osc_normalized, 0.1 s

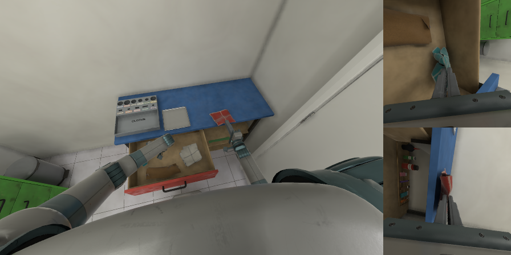R 587 -366 820, 99 0 -14, 14 0 99, 4. L 528 222 699, 12 66 -74, 0 74 67, 4. Base. Head -12 58. Camera 121 -16 1607, 51 -11 -85, -21 -98 0

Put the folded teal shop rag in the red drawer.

[0.000, 0.000, 0.000, 0.000, 0.000, 0.000, 0.97, 0.002, -0.030, -0.020, -0.049, -0.004, 0.000, 0.97, 0.000, 0.000, 0.000, 0.000, 0.000]
